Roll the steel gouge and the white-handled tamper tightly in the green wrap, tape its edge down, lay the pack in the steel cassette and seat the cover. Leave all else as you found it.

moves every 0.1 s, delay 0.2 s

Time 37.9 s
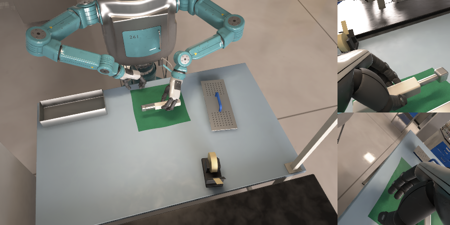C555 R458770472501600501597498523038t515520624i522573625m504573625e368695468 L494761438451586489477499597018t515472624i521438625m504438625e573711507

L499520500
L500524500501499500500
L500522500501499500500
L500518500
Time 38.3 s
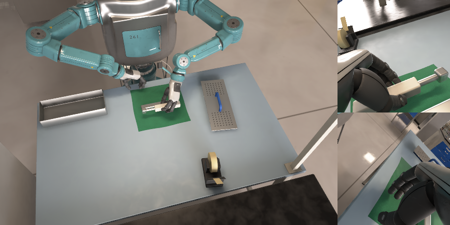C555 R458770472501600501597498523038t515520624i522573625m504573625e368695468 L494768438452587489475498597018t515472624i521438625m504438625e572715506

L500513500e498505499
L500508500
hold
hold
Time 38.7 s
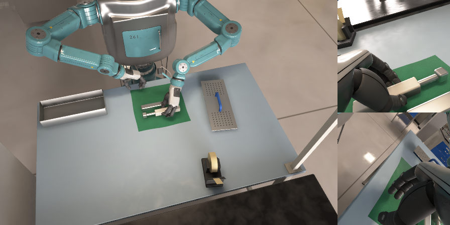C555 R458770472501600501597498523038t515520624i522573625m504573625e368695468 L494775438452587489474498597018t515472624i521438625m504438625e571718506

hold
L500500501t501489497i500507498m500504498
Lt500501500i500501500m500501500
L500500500i500499500m500499500
Lt500501500i500498500m500498500
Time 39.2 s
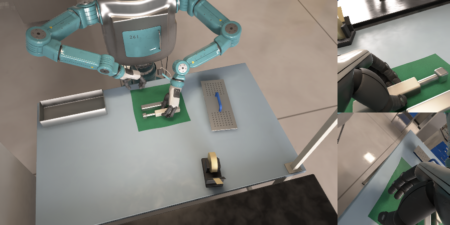C555 R458770472501600501597498523038t515520624i522573625m504573625e368695468 L494775438452587489474498597020t515473624i521438625m504437625e571719506

Lt500501500i500497500m500497500
Lt500502500i500497500m500497500
Lt500505500i500494500m500494500
Lt501503500
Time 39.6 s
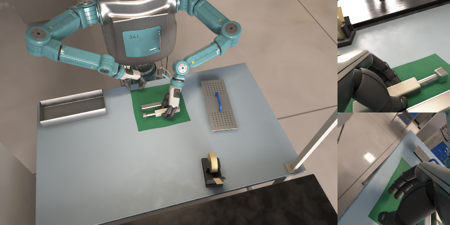C555 R458770472501600501597498523038t515520624i522573625m504573625e368695468 L494775438452587489474498597025t514475624i521435625m504435625e571719506

Lt501501500i500496500
hold
hold
hold
